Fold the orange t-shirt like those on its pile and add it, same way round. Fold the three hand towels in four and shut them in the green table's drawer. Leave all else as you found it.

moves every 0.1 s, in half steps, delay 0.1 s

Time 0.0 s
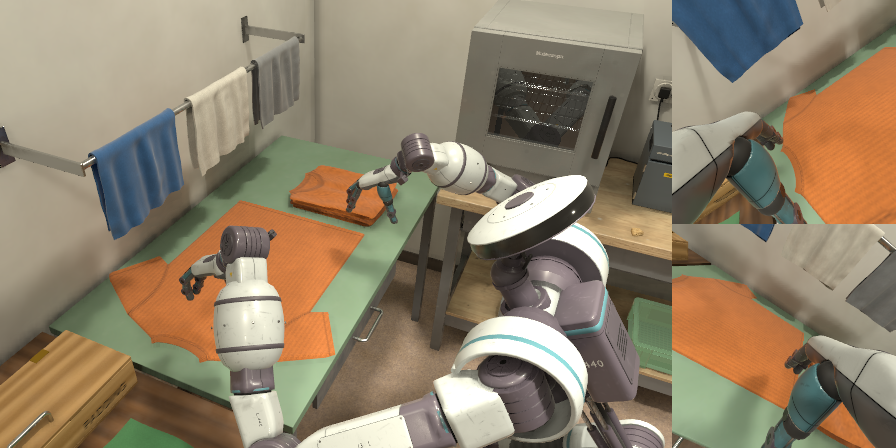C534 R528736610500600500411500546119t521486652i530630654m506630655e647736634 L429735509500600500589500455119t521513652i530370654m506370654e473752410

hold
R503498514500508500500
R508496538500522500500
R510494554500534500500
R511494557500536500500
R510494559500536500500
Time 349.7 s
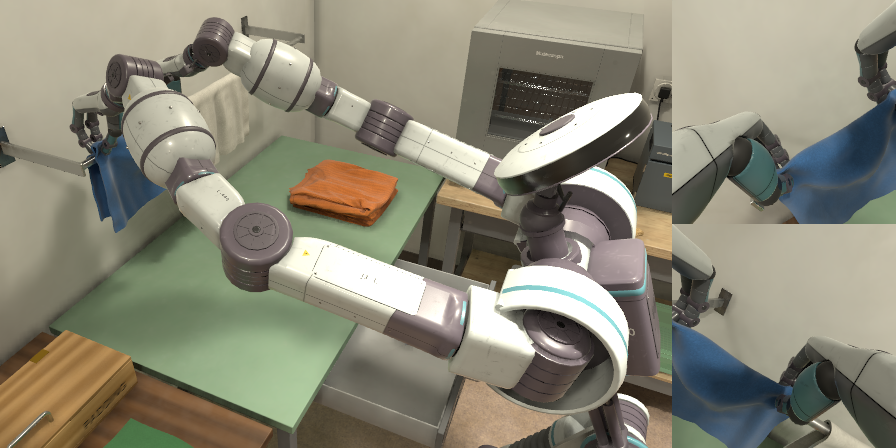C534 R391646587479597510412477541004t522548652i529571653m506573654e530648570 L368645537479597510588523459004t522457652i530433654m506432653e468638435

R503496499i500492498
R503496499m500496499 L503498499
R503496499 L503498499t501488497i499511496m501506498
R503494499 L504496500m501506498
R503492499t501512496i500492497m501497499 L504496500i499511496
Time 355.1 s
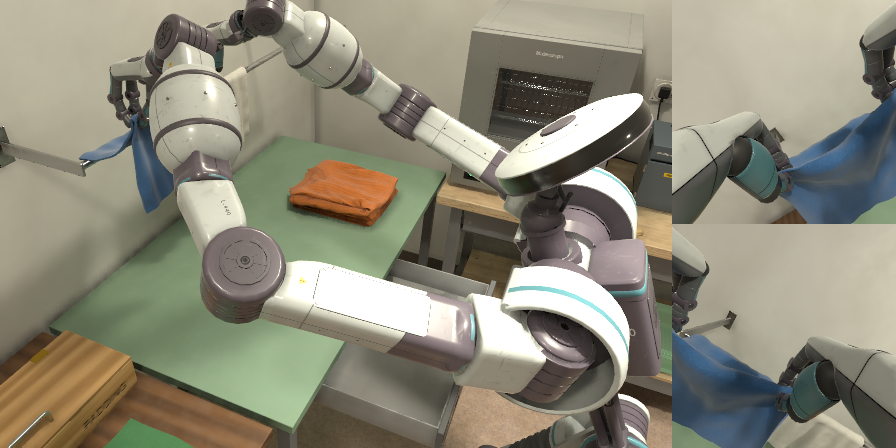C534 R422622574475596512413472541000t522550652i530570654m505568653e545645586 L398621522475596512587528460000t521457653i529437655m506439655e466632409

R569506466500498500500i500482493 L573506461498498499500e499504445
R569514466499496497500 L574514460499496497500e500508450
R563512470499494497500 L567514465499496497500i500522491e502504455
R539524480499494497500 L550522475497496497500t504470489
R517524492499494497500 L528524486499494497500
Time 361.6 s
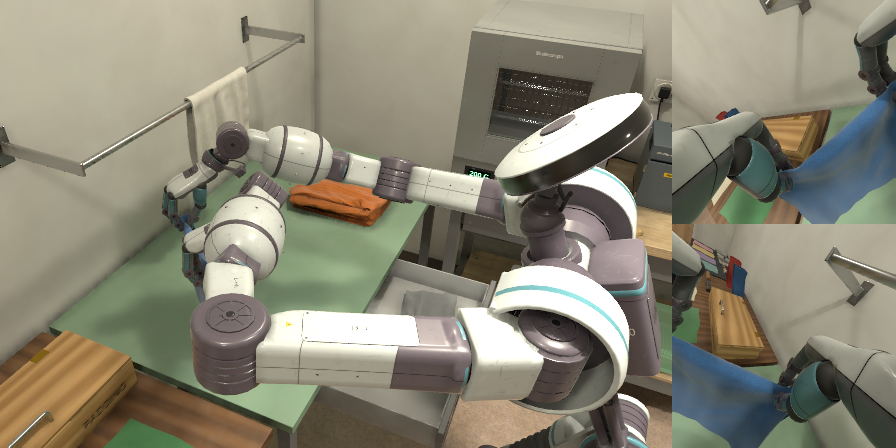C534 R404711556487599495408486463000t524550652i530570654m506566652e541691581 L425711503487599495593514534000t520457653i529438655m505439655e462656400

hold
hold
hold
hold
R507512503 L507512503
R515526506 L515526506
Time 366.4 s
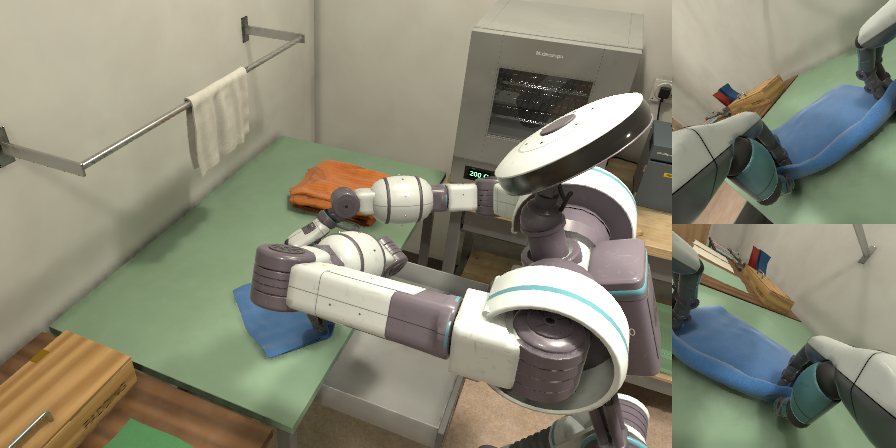C534 R474773584482598493409481463015t522544652i530578654m506580654e618719607 L495773532482598493592520534012t521459653i529428656m505425656e476674460

R511502505t500484499i500514499m500511499 L512502503502500496500t500515499m501485498
R515502506502500496500 L516502504t500504499i500495499
R518502508 L517500505501500498500
R520500509502500496500 L518500508502500496500
R522500509 L521500507
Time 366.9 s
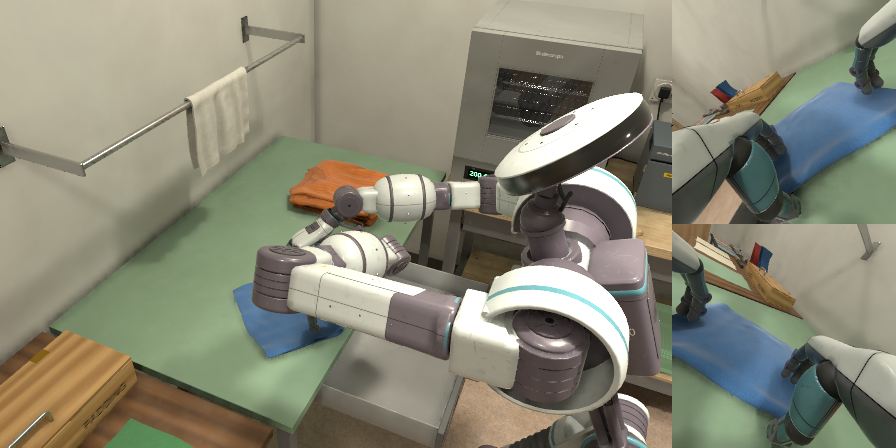C534 R478773586485599494409484463072t522511653i530604654m506604654e620717608 L499773533485599495593516534073t521489653i530396654m506396655e476676460

R520498509501500498500 L523498508500500496500
R522498509502500496500 L525498508
R522496509 L524496510501500498500
R522494509 L524496510e508498517
R520492509 L520492509
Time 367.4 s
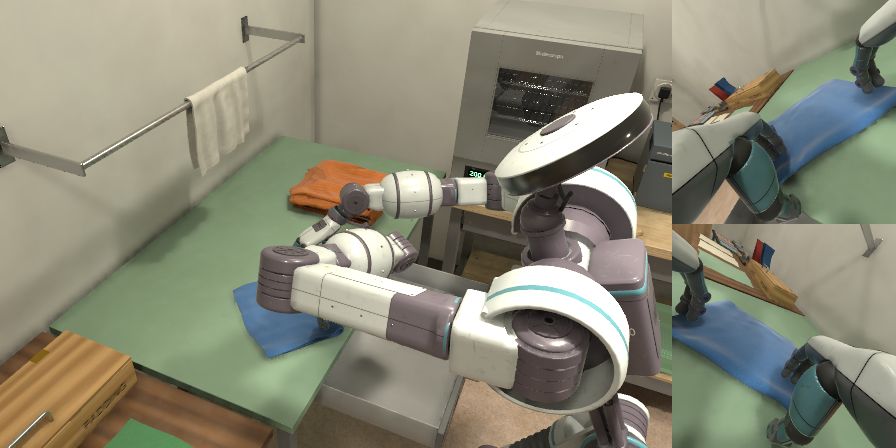C534 R484773588487599495408487463072t522511653i530604654m506604654e625715609 L505772535487599495593514534073t521489653i530396655m506396655e478678463

R518486508 L517486505
R513476505 L514476504
R509470504 L506470502500502500500
R506474501501508498500 L489474500500508500500
R506482496501514498500 L472480495501516498500
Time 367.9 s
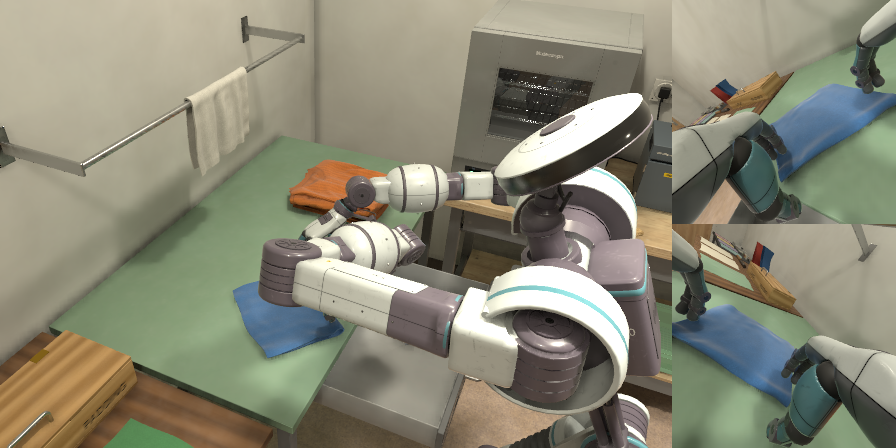C534 R487767590487599495408486463072t522511653i530604654m506604654e629711611 L509767537487599496593514533073t521489653i530396655m506396655e479675465

R505484493499518497500 L463482491502522496500e477458462
R505482493499520497500 L458482491502524496500
R505482493501520498500 L457482493501526498500
R506484492501520498500 L459484494500526496500
R506484492502522496500e505490504 L457484495500526496500
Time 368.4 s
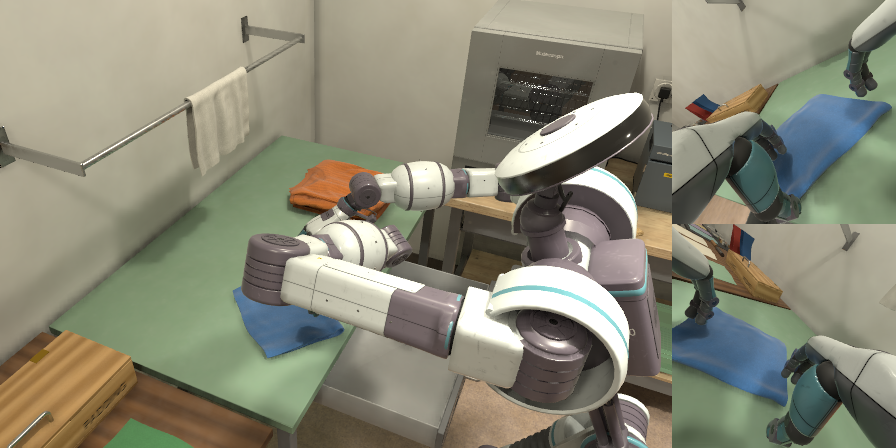C534 R489763588489599497403488478072t522511653i530604654m506604654e632709612 L500763535488599498598512515073t521489653i530396655m506396655e473666456

R505484487502524496500 L451484497502528496500
R504484484501524498500 L451484497502530496500e480460444
R503486484501524498500 L452486499502532496500e481462442
R503490482500526496500 L452488501501532498500e483468443
R502492481500526496500 L452492501501532498500e484476441
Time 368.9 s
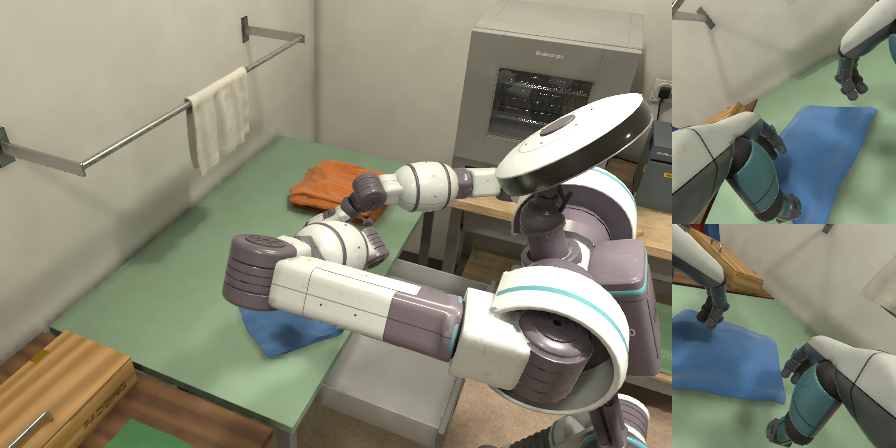C534 R490759585491600500400491502072t522511653i530604654m506604654e633708612 L486759534491600501598509485073t521489653i530396655m506396655e468656442

R500492480501526498500 L450492505502534496500e487478443
R500496478501526498500 L450496505502534496500e489482443
R499498476501528498500 L452498506502534496500e490484446
R498502475500528496500 L454502506502536496500e492490453
R496504472500526496500 L455504509501536498500e492492453
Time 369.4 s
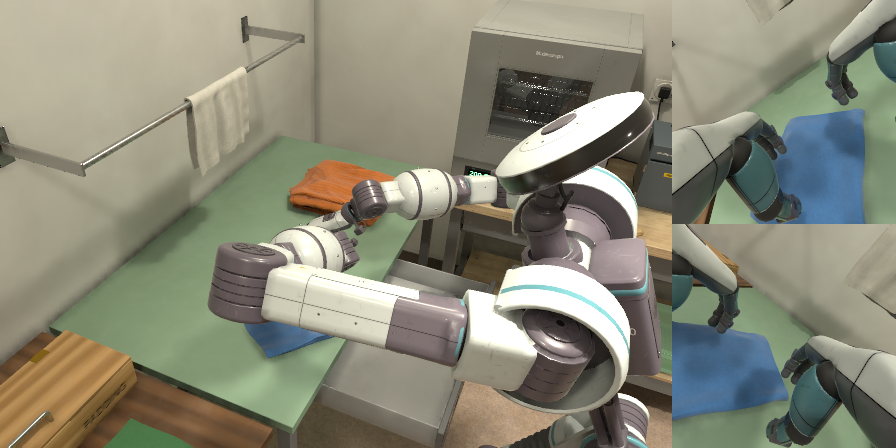C534 R490757579493600501404493527072t522511653i530604654m506604654e629713610 L474757536494600502589506455073t521489653i530396655m506396655e465650428

R494502473501526498500 L456502512501536498500e495490461
R492502473501526498500 L458500512502534496500
R493508471500526496500 L463506510500534496500
R491506470500526496500 L463508510499534497500
R488506471501524498500 L464508513501534498500e501490494
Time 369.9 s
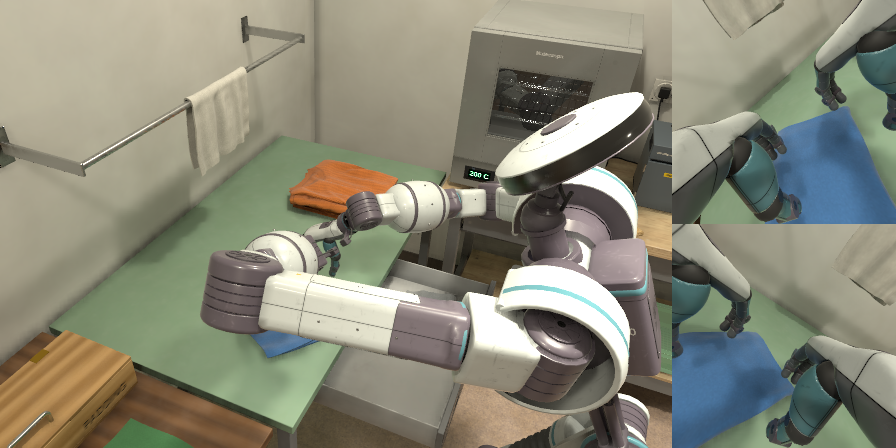C534 R489758573496600502412495548072t522511653i530604654m506604654e620721605 L464758538497600502572504431073t521489653i530396655m506396655e464648420

R488510473501524498500 L468510515501534498500
R488510473501524498500 L470508513501534498500e500498496
R487510475501522498500 L471508512501532498500e498512495
R485512474499520497500 L474514511501530498500e497518497
R484514476499520497500 L476514511501528498500e498514504
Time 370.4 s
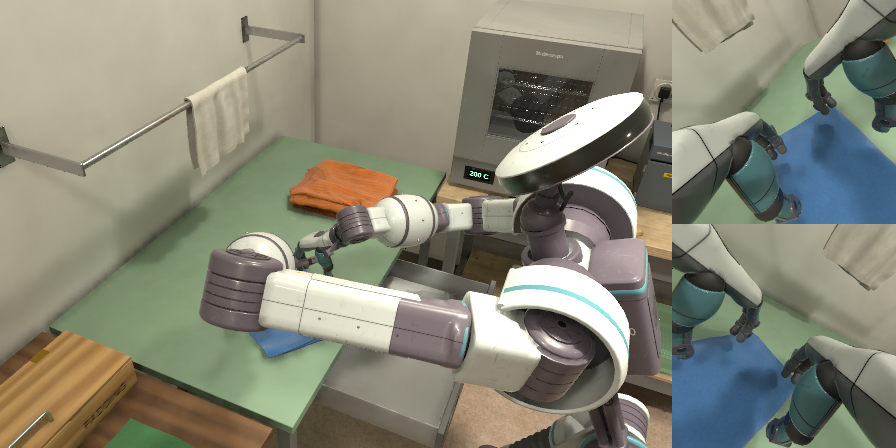C534 R486761565497600502426497568072t522511653i530604654m506604654e609730599 L455761542498600502544503410073t521489653i530396655m506396655e464646419

R485514479501520498500 L477514512499528497500e499514508
R487512479501518498500 L480512511501526498500e498518504
R487514479501516498500 L485512509500524500500e497526501
L489506506500514500500
hold
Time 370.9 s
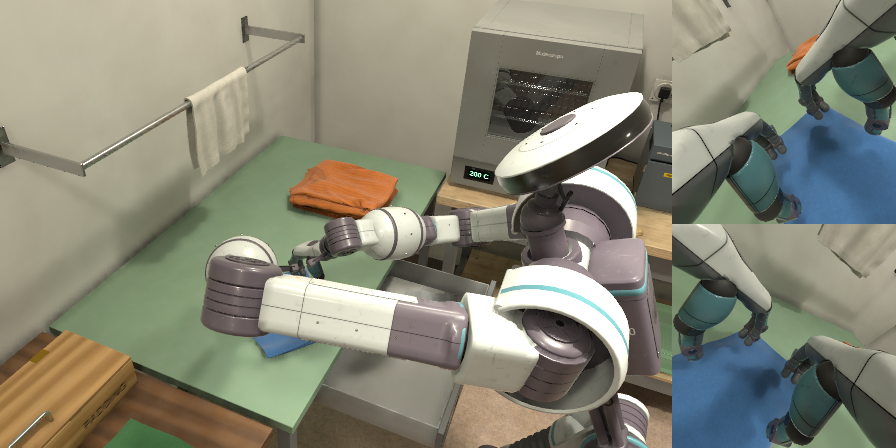C534 R482764560499600502438498578072t522511653i530604654m506604654e599736592 L450764544500600502524502403073t521489653i530396655m506396655e463651420

R500498500500500500500 L500500500
hold
R500500500
hold
hold
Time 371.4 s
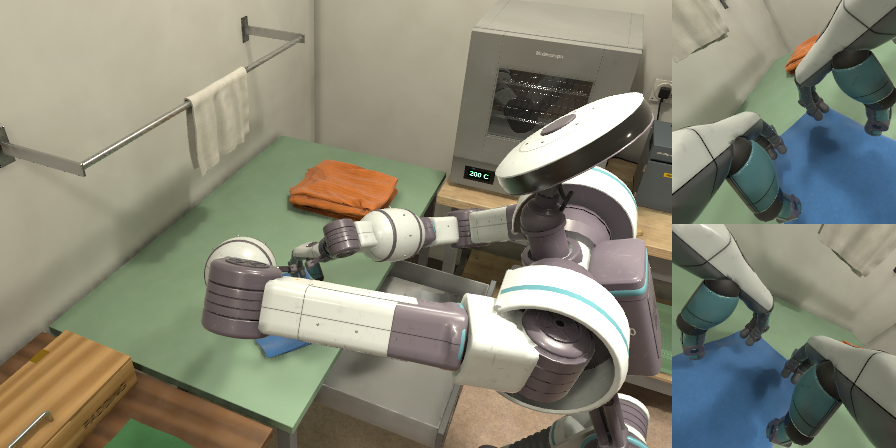C534 R482764559499600502439498579072t522511653i530604654m506604654e598737591 L450764545500600502522502402073t521489653i530396655m506396655e463652420

L499500497
hold
hold
hold
R504512502 L501514503e498516499
R507526503500502500500 L503524503e497532497
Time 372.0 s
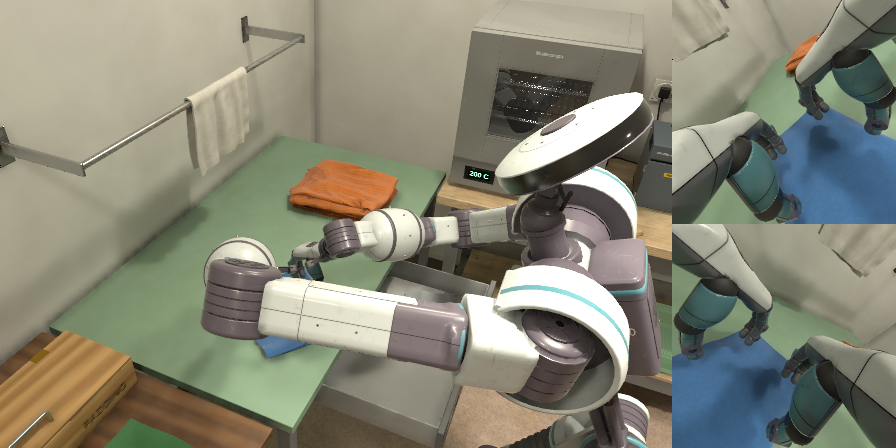C534 R482764560499600502439498579072t522511653i530604654m506604654e598737591 L449764544500600502522502402073t521489653i530396655m506396655e463652420

R508534506 L506532502500498500500e496544494
R508530506 L503526503e498536495
R509530504500502500500 L506532501500498500500e499528502
R507526503 L506526502
R506524502 L504522502
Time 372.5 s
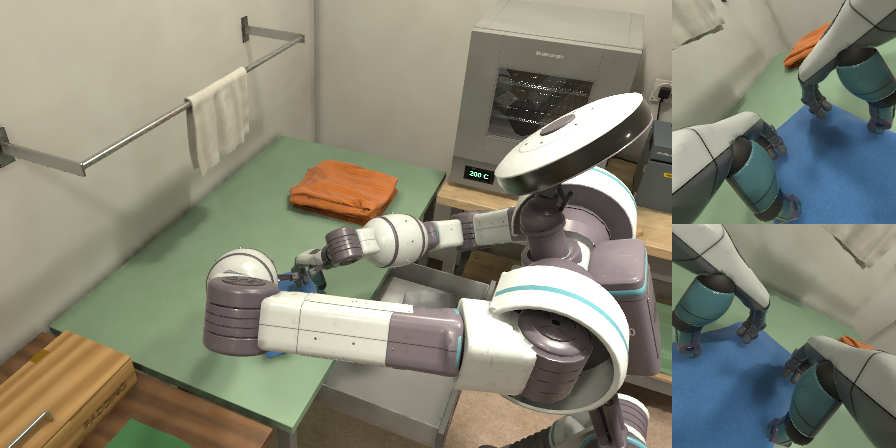C534 R484771561499600502440498580072t522511653i530604654m506604654e602739591 L450771545500600502523502403073t521489653i530396655m506396655e463661419

R502522501 L500518500
R500514500 L498514499
R500510500 L498510499
R500508500 L500508500
Lt500499500
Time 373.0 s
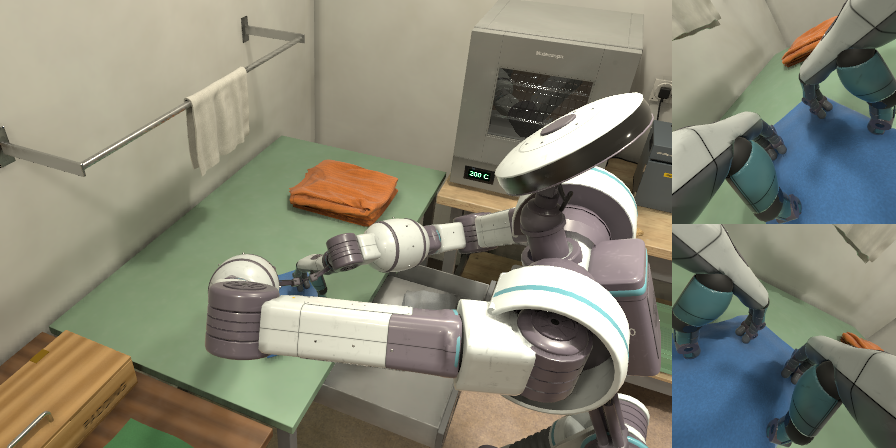C534 R485776561499600502440498580072t522512653i530604654m506604654e603740590 L451775545500600502523502403073t521489653i530396655m506396654e463663420

hold
R500506500
Rm500501501
Rt500500501i500500501 Lm499500500
Rt500503500i500497500m500499500 Lt500497500i500502500m500502500
Rt500505500i500495500m500495500 L498508499t500494500i500505500m500505500
R500508500
Rt500505500i500495500m500495500 Lt500494500i500505500m500505500
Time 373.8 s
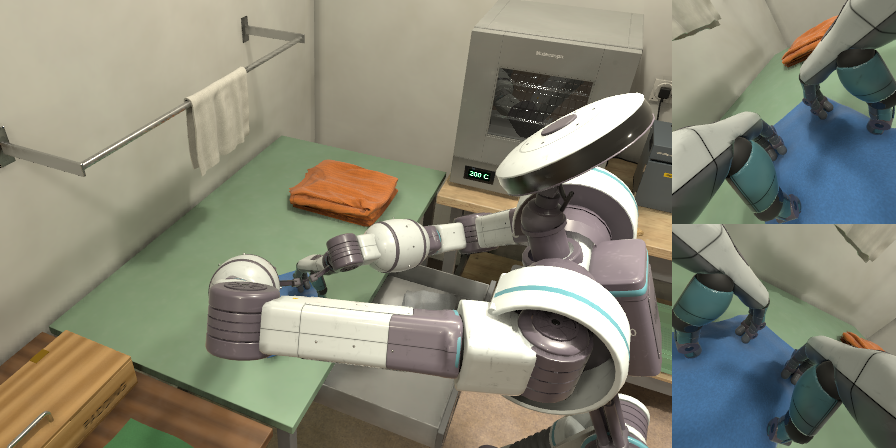C534 R485776561499600502440498580068t521514653i530602654m506602654e604740590 L451776545500600502523502403068t521487653i530398655m506398654e463664420

R499508502i500495500m500495500 Lt500495500i500505500m500505500
Ri500495500m500495500 Lt500495500i500505500m500505500
Rt500505500i500495500m500495500 Li500505500m500505500
Ri500495500m500495500 Lt500496500i500505500m500505500
Rt500505500i500495500m500495500 Lt500495500i500505500m500505500
